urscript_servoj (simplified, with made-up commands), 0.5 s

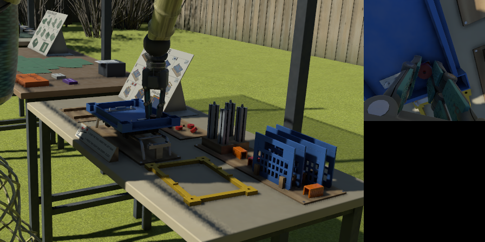R joints 118 23 35 117 -81 -42 25, 617 -98 129, 0 -1 -100, 80 -60 0, 22. Torso joints 706. Base. Camera -112 -1554 562, 48 83 -27, 87 -49 5
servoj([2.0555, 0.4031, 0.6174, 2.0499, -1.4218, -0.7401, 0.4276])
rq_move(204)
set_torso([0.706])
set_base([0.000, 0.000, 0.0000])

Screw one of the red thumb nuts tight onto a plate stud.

servoj([2.1037, 0.3355, 0.5442, 2.0521, -1.3651, -0.6494, 1.4367])
rq_move(227)
set_base([0.000, 0.000, -0.0002])
